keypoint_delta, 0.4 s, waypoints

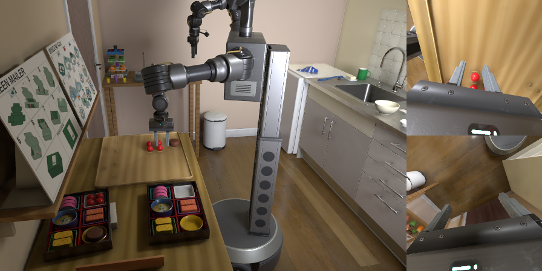R -51 405 2069, 0 100 0, -11 0 -99, 110. L -182 673 1307, 0 100 -1, -100 0 -7, 39. Base. Camera 753, 1 43 90, 100 -2 0

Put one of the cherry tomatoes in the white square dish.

R500499500 L479502561499501500499501499 B500500500
